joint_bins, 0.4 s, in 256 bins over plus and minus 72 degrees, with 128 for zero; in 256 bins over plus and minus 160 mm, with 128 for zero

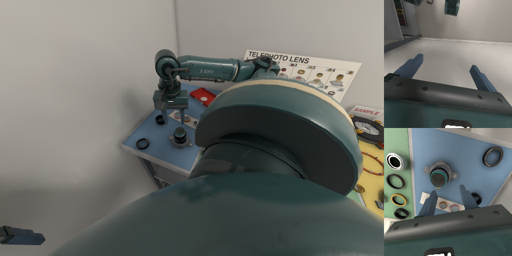R joints 39 81 -33 130 -91 100 -79, 322 -337 958, 0 0 -100, 83 56 0, 52. L joints 77 46 -73 127 87 -102 80, 347 152 958, 1 1 -100, 0 100 1, 110. Torso joints 376. Base. Head -58 47. Camera 72 -67 1304, 36 -58 -73, -85 -53 0

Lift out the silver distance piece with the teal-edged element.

123 136 127 137 129 119 152 120 128 128 128 128 128 128 128 255 128 128 128 128 128 128
